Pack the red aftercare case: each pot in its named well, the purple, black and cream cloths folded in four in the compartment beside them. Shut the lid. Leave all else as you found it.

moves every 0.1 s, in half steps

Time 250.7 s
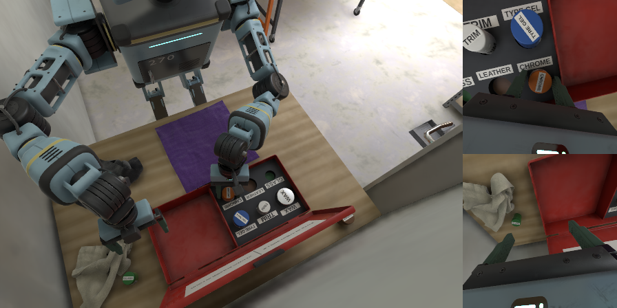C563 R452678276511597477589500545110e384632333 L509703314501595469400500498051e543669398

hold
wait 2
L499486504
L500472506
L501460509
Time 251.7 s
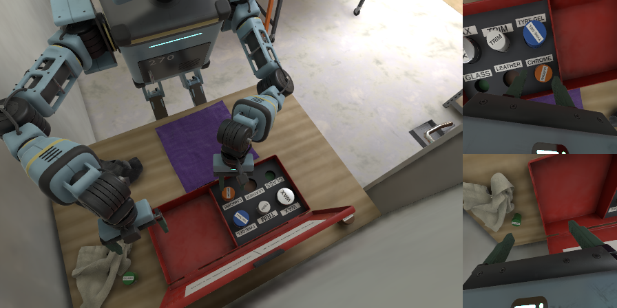C563 R452678276511597477589500545110e384632333 L512690317502595468400500496053e547665398

L579494511492486497504
L595504513491482497500e557508537
L598504511491482497500
L600502510490482499500
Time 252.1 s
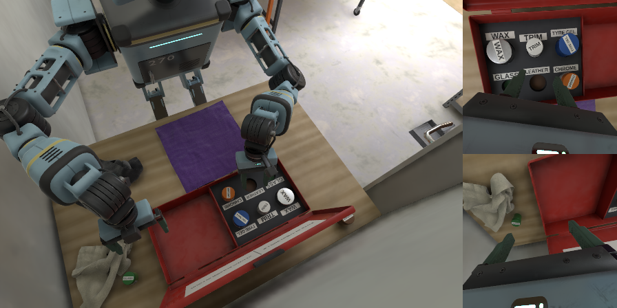C563 R452678276511597477589500545110e384632333 L532690319508592463401501483057e558667405

L600502510490482499504
L600504512491482497500
L600502512491482497503
L600502512491482497500
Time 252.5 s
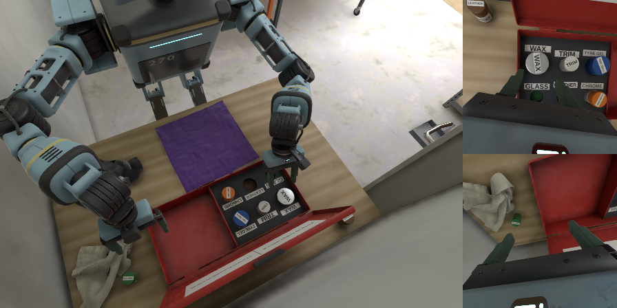C563 R452678276511597477589500545110e384632333 L554690321515589457405501470064e567668414

L597504513491482497500e535498540
L591502511491484497500
L580502509492486497500
L557502507494490498500
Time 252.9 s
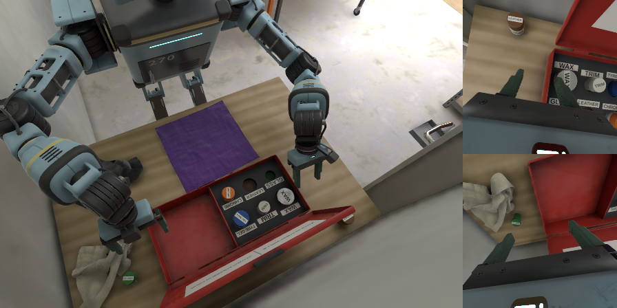C563 R452678276511597477589500545110e384632333 L574690323522586454409500458064e574668421

L537500505496494499503
L518500502
hold
hold
